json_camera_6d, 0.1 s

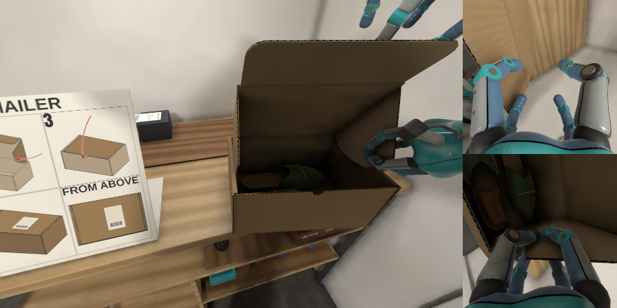R 275 2 328, -25 12 96, 79 -54 27, 3, tips 0 -9 122, 10 0 123, 0 7 122, -8 0 122. L 229 -170 236, 5 40 92, -66 -68 33, 68, tips 0 42 124, 40 0 123, 0 -39 123, -41 0 124. Base. Head 24 36. Camera 1153, 0 -81 -59
{"right": {"position": [0.275, 0.002, 0.328], "rotation": [-0.554, -0.832, -0.040, 0.795, -0.542, 0.274], "gripper": 0.003, "thumb": [0.000, -0.009, 0.122], "index": [0.010, 0.000, 0.123], "middle": [0.000, 0.007, 0.122], "ring": [-0.008, 0.000, 0.122]}, "left": {"position": [0.229, -0.170, 0.236], "rotation": [-0.752, 0.618, -0.228, -0.657, -0.677, 0.331], "gripper": 0.068, "thumb": [0.000, 0.042, 0.124], "index": [0.040, 0.000, 0.123], "middle": [0.000, -0.039, 0.123], "ring": [-0.041, 0.000, 0.124]}, "base": [0.000, 0.000, 0.000], "head": [0.418, 0.628]}

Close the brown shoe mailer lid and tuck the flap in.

{"right": {"position": [0.275, 0.000, 0.328], "rotation": [-0.546, -0.836, -0.047, 0.797, -0.536, 0.280], "gripper": 0.000, "thumb": [0.000, 0.011, 0.107], "index": [-0.021, 0.004, 0.098], "middle": [-0.001, -0.020, 0.102], "ring": [0.019, 0.003, 0.102]}, "left": {"position": [0.228, -0.160, 0.238], "rotation": [-0.754, 0.616, -0.228, -0.655, -0.679, 0.331], "gripper": 0.075, "thumb": [0.000, 0.043, 0.124], "index": [0.042, 0.000, 0.123], "middle": [0.000, -0.046, 0.123], "ring": [-0.042, 0.000, 0.123]}, "base": [0.000, 0.000, -0.001], "head": [0.418, 0.628]}
